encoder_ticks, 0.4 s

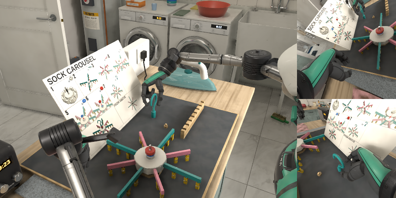R joints 91 50 -89 52 136 -68 -29, 613 -286 61, -30 48 -82, 86 51 -1, 20, tips 15 22 125, 15 71 125, 6 44 74, -10 40 66, -21 39 60. L joints 72 46 -43 90 82 -80 -19, 579 188 132, 0 0 -100, -61 79 0, 24, tips 15 -27 124, 23 -67 125, 6 -66 126, -10 -40 66, -22 -39 60. Torso joints 225. Base. Camera 201 556 648, 39 -76 -52, -89 -46 0
3088,2619,1040,2643,3598,1273,1718,20,15,22,125,15,71,125,6,44,74,-10,40,66,-21,39,60,2862,2568,1558,3074,2980,1134,1836,24,15,-27,124,23,-67,125,6,-66,126,-10,-40,66,-22,-39,60,225,0,0,2048

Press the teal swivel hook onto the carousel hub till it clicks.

3076,2622,1044,2655,3601,1279,1710,20,15,22,124,15,71,125,6,44,74,-10,40,66,-21,39,60,2863,2568,1558,3074,2980,1134,1836,24,15,-28,124,23,-67,125,6,-67,126,-10,-40,66,-22,-39,59,225,0,0,2048
